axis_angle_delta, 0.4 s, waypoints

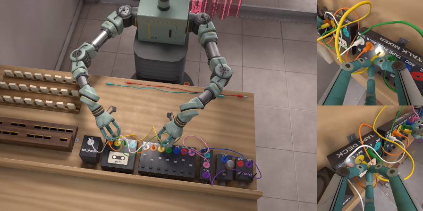R 729 -149 102, 49 55 -67, 52 44 74, 5, tips 0 -16 147, 7 2 143, -8 2 143. L 730 86 106, 43 -44 -79, -61 50 -61, 8, tips 0 19 147, 8 -1 143, -8 -1 143. Base. Camera 1314 124 1511, -49 -5 -87, -13 99 1

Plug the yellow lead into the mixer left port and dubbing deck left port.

right position: 0.2 0.0 -0.7; rotation: 0.97 -0.07 0.25 0.1; gripper: 0.0; thumb: 0.0 0.0 0.0; index: -1.1 -0.3 -0.6; middle: 1.1 -0.2 -0.6
left position: 0.0 0.0 0.0; gripper: 0.0; thumb: 0.0 0.1 -0.1; index: -1.0 0.1 -0.5; middle: 1.0 0.1 -0.5
base: 0.0 0.0 0.0
